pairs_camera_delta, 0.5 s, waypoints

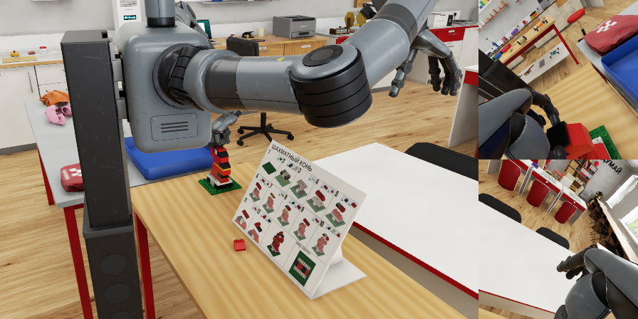R 381 -150 903, 0 91 41, 95 -12 27, 96, tips 17 -13 122, 29 106 123, 6 107 125, -18 107 121. L -81 -46 1600, 0 91 41, 78 -25 57, 14, tips 17 -25 107, 26 -68 108, 6 -44 66, -13 -41 59. Base. Camera 760, 0 -91 -40

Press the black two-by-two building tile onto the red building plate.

R: position x=+0 y=+0 z=+1 | L: position x=-1 y=-10 z=-5 rotation rx=+0.0 ry=+0.1 rz=-0.1 grip=+2 thumb thumb_x=+0 thumb_y=+2 thumb_z=+0 index index_x=+0 index_y=-2 index_z=+0 middle middle_x=+0 middle_y=+0 middle_z=+0 ring ring_x=+0 ring_y=+0 ring_z=+0 | base forward=+0 left=+0 turn_left=+0.0
